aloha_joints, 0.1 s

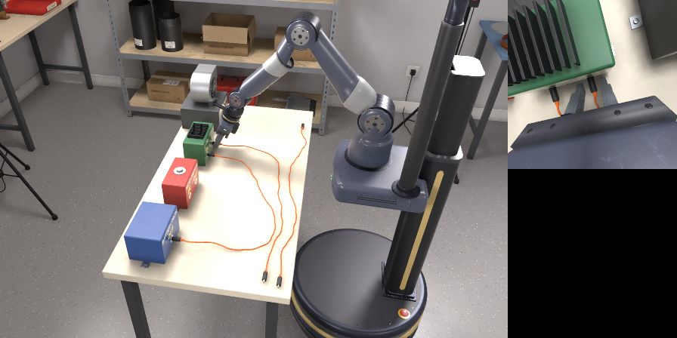R joints 6 51 86 9 19 -16, 622 -42 840, 42 1 -91, 4 -100 0, 30. Torso joints 501. Camera 205 1328 1824, 15 -77 -62, -98 -20 1
[0.097, 0.885, 1.504, 0.162, 0.330, -0.278, 0.28, 0.501]

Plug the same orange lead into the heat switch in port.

[0.095, 0.840, 1.533, 0.154, 0.346, -0.267, 0.27, 0.501]
